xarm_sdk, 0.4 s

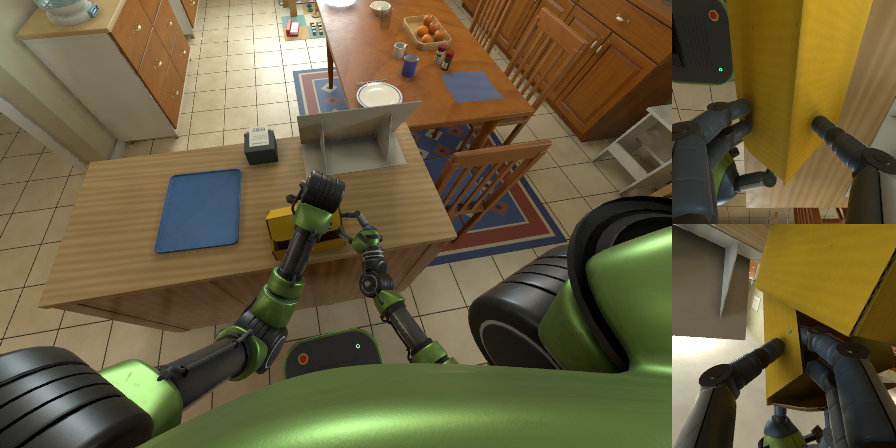R 493 -113 938, 87 47 -12, -48 78 -41, 0, tips 0 -7 143, 12 13 148, -12 5 146. L 488 -52 989, 6 0 -100, 100 -1 6, 58, tips 0 36 145, 12 -39 147, -12 -39 147. Base. Head -12 61. Camera 95 -15 1641, 47 -10 -88, -20 -98 0
right.set_servo_cartesian([492.6, -113.0, 937.5, -106.2, 64.8, -76.2])
right.set_gripper_position(0)
right.move_thumb(0.0, -7.1, 143.2)
right.move_index(11.5, 13.1, 148.2)
right.move_middle(-11.5, 5.0, 145.8)
left.set_servo_cartesian([488.5, -52.0, 989.4, 176.7, -0.1, 89.4])
left.set_gripper_position(388)
left.move_thumb(0.0, 35.8, 145.1)
left.move_index(11.5, -39.1, 146.5)
left.move_middle(-11.5, -38.7, 146.8)
base.move(0.0, 0.0, 0.0)
head.move(-11.8, 61.2)

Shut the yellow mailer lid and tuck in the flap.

right.set_servo_cartesian([492.3, -112.5, 938.0, -107.1, 63.8, -76.4])
right.set_gripper_position(3)
right.move_thumb(0.0, 6.7, 137.5)
right.move_index(11.5, -18.9, 128.0)
right.move_middle(-11.5, -2.0, 142.4)
left.set_servo_cartesian([487.4, -51.6, 989.1, 172.0, -0.1, 89.4])
left.set_gripper_position(373)
left.move_thumb(0.0, 35.4, 145.2)
left.move_index(11.5, -37.5, 146.5)
left.move_middle(-11.5, -37.4, 145.8)
base.move(0.1, 0.2, 0.0)
head.move(-12.0, 61.2)
